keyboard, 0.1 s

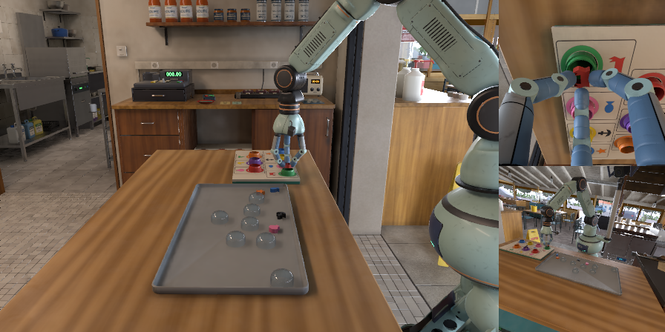R 115 333 1119, -1 100 0, -86 -1 51, 15, tips 0 -16 146, 15 9 146, -11 6 146. Base. Camera 389, 0 30 96, 100 1 0

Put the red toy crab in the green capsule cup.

> f2 e1 x1
